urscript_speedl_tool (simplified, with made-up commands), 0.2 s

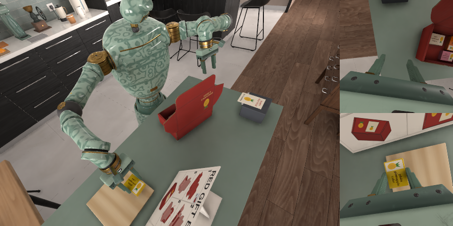R -219 607 177, 32 92 -22, -58 1 -81, 49. L 155 504 729, 14 97 -20, -82 0 -58, 59. Base. Camera 674, -9 76 65, 99 12 0

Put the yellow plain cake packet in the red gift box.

right: speedl(in_tool([0.044, -0.080, -0.154, -0.01, 0.00, 0.05]), a=5)
right: rq_move(150)
left: speedl(in_tool([0.000, 0.000, 0.000, 0.00, 0.00, 0.00]), a=5)
left: rq_move(118)
set_base([0.000, 0.000, 0.00])
